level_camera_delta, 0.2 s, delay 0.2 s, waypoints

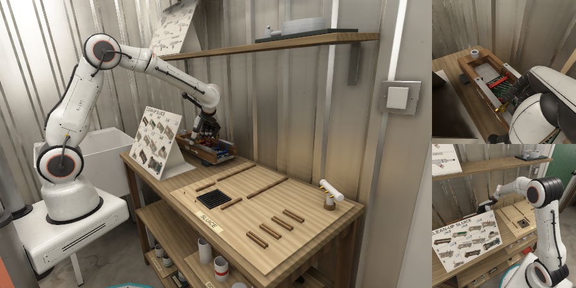R -123 366 1136, -47 88 7, 35 12 93, 48, tips 21 20 177, 22 117 178, 9 62 106, -14 57 94, -30 55 85. Base. Camera 483, -2 33 94, 100 7 0

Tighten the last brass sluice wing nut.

R507501468500501500499t500500500i499498500m500500499r500500500l501500499 B500500500
